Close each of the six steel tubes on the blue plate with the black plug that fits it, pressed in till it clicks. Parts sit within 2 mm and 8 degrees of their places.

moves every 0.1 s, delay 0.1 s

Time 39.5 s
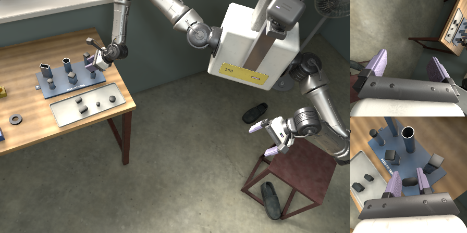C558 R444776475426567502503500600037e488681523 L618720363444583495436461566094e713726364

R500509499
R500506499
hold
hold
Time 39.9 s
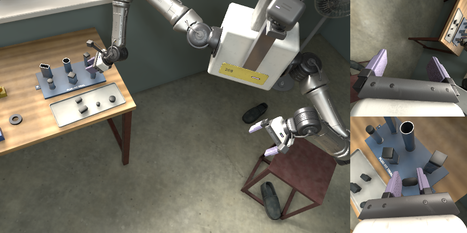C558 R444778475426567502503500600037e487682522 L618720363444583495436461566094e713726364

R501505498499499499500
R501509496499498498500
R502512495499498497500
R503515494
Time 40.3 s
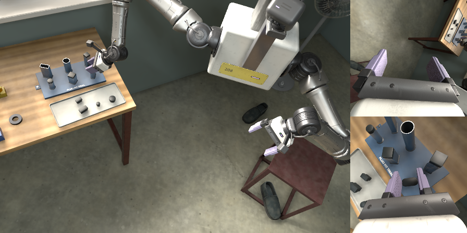C558 R444778475426568502502500600037e487682522 L618720363444583495436461566094e713726364

R503516494498499497500
R503515495
R502509496499500499500
R501504498500501501500
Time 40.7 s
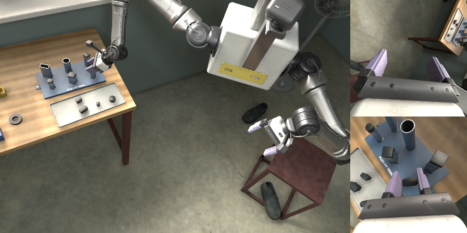C558 R444779475427568501502500600037e486682522 L618721363444583495436461566094e713726364

R501500499500501501500
R500498500500501501500
R500497500
hold
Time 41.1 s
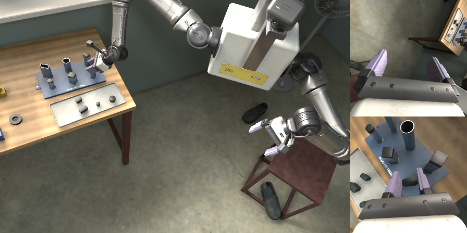C558 R444779475426567502502500600037e487682522 L619720363444583495436461566094e713726364

hold
R500497500500501501512
R500497500
hold
hold
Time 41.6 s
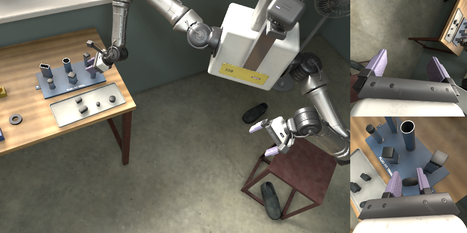C558 R444778475426567502502500600042e486682522 L619720363444583495436461566094e713726364

hold
hold
R500499500e501502502
R501491499e505497506
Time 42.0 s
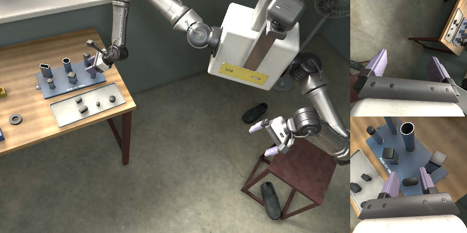C558 R444778475425567502503500600049e487681522 L619720363444583495436461566094e713726364

R504483495500501500500
R514487484500505500500
R524496472500509500500
R530504464500511500500
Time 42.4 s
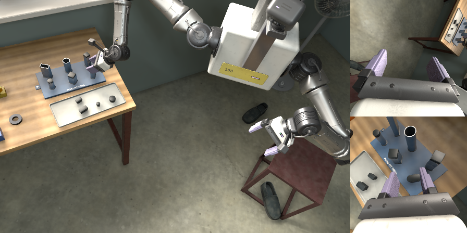C558 R448773471426567506508500600049e488680523 L618720363444583495436461566094e713726364

R532507462500511501500
R533508462500511501500
R533508463500511501500
R530507465501510501500
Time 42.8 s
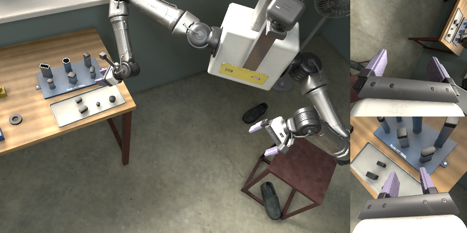C558 R463776454427566519525500597049e476696507 L618720363444583495436461566094e713726364

R527507468501509501500
R520505476500507500500
R513504484500504500500
R506502494500502500500
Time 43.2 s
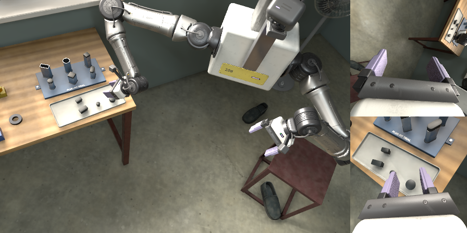C558 R471778444429565526534500594049e472706496 L619720363444583495436461566094e713726364

hold
hold
R500500500
R500501500
R500507500
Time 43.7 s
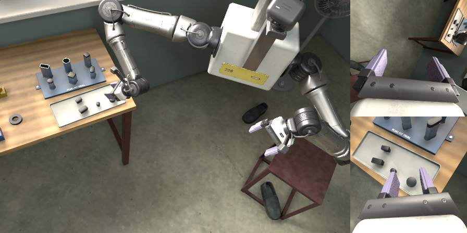C558 R472778443429565527535500594049e471708493 L618720363444583495436461566094e713726364

R500514500500500500497
R500519500
R500520500
R500517500
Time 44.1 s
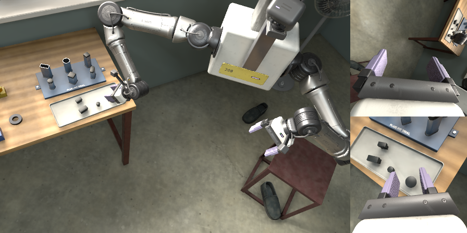C558 R472785443429565527535500594046e471711490 L618720363444583495436461566094e713726364

R500512500
hold
hold
hold
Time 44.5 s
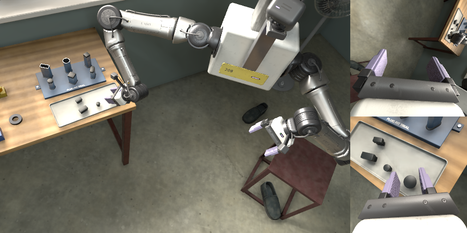C558 R472788443429565527535500594046e471712489 L618720363444583495436461566094e713726364

R500500500500500500460
R500500500500500500460
R500500500500500500460
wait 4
R500500500500500500461
hold
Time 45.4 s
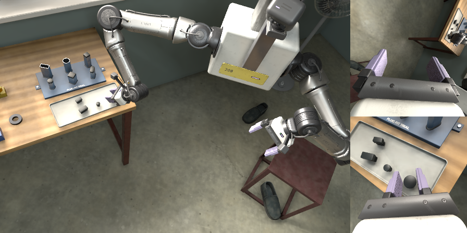C558 R472788443429565527535500594031e471712489 L618720363444583495436461566094e713726364

hold
hold
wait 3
R497490502500499500500
R493478505
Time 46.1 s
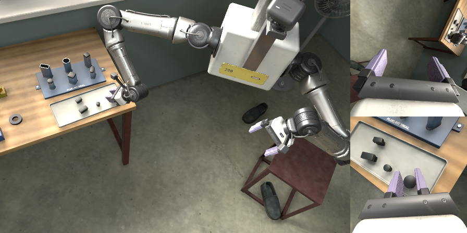C558 R472788443429565527535500594030e471712489 L618720363444583495436461566094e713726364

R486466510500497500500
R480460514500496500500e510471537
R472462519500494500500
R466469523500493500500
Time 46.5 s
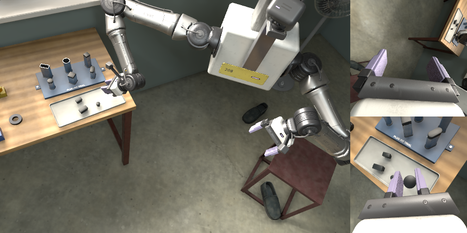C558 R466774447428566523531500595030e473703499 L618720363444583495436461566094e713726364

R460480528500492501500
R457488529500492501500
R456494531500492500500e521475530
R456496531500492500500e519480524
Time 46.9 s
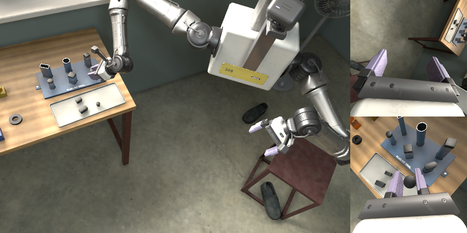C558 R449766459426565515520500598030e481689516 L618720363444583495436461566094e713726364

R456497530500492500500e517484520
R456497530500492500500e515486517
R458498529500492500500e512489513
R462498526500493500500e508492508
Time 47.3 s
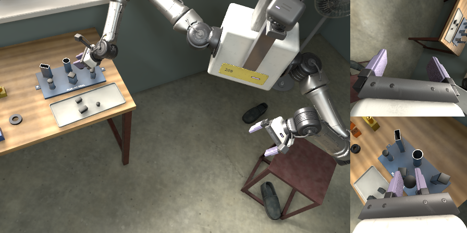C558 R428765473424565506507500600030e489681526 L618720363444583495436461566094e713726364

R472499520500495500500
R481498513500496500500
R491499506
hold
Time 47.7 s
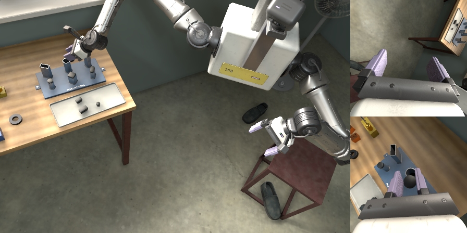C558 R420764479424565501501500600030e491679527 L618720363444583495436461566094e713726364

hold
hold
R492501500
R485502500
R484503500
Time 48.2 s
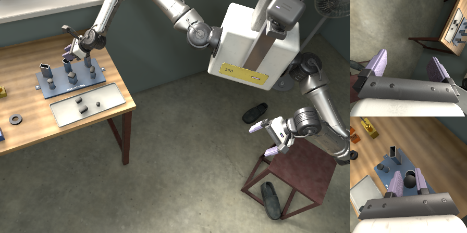C558 R417765479424565501501500600030e490680526 L619720363444583495436461566094e713726364

R489504500
R495506501
R499508501
R500508500
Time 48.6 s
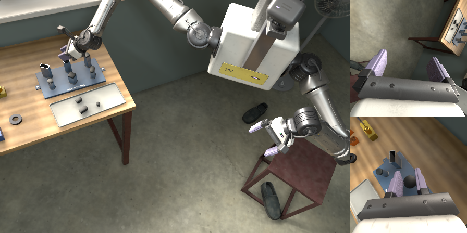C558 R414767479424565501501500600030e488681524 L618720363444583495436461566094e713726364

R500508499
R500509499
R500509499
hold
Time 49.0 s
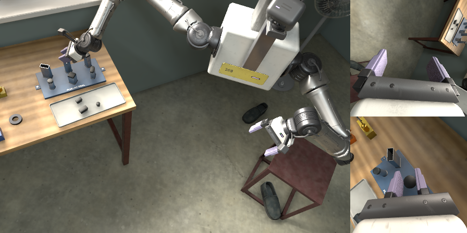C558 R414771479424565501501499600030e487684523 L618720363444583495436461566094e713726364

R500502499
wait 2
R500505498499499499500
R500509496499499498500
R501512494499499498500e497508499
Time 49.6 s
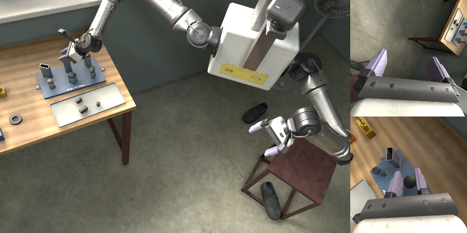C558 R414771479425566501501500600030e487684523 L618720363444583495436461566094e713726364

R501514493499498498500
hold
hold
R501509496499500500500
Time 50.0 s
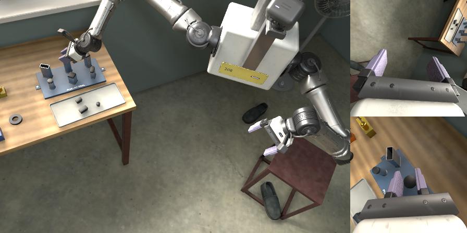C558 R414771479425566500500500600030e487684524 L618720363444583495436460566094e713726364

R501505498
R500502499500501500500
R500499499
R500499499
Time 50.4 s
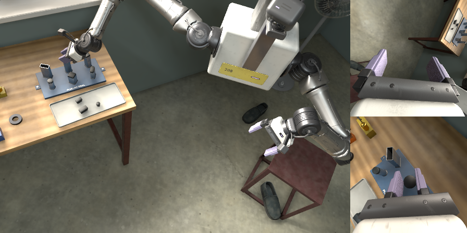C558 R414771479425566501501500600030e487684524 L618720363444583495436461566094e713726364

hold
hold
R500496499500500501500
R500493499
R500492500
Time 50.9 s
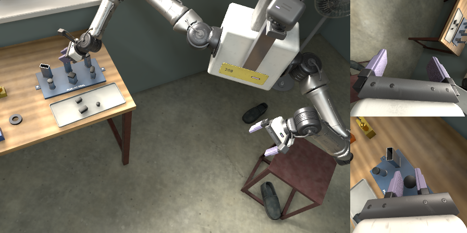C558 R414770479424566501501499600030e487684524 L618720363444583495436461566094e713726364

R500493500
R500495500
R500499500
R500503500
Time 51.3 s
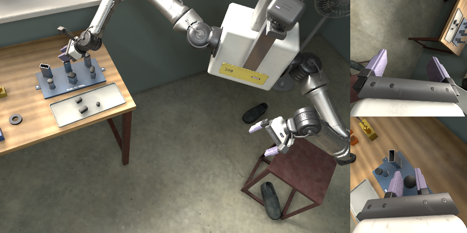C558 R414767479424565501501500600030e488682524 L618720363444583495436461566094e713726364

R500507500
R500509499
R500511499
R500507499
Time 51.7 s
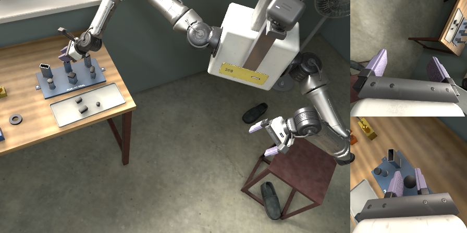C558 R414770479424565502502499600030e487684523 L618720363444583495436461566094e713726364

hold
hold
R500506497499499499500
R501510495499498498500
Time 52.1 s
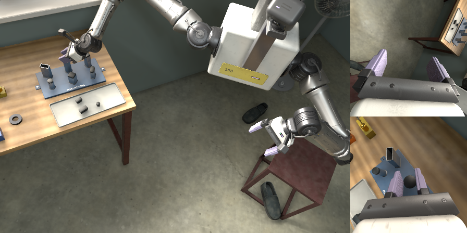C558 R414771479424565501502500600030e487684523 L618720363444583495436461566094e713726364

R501513494499498498500
R501516492499498498500
R501517492
R501516493
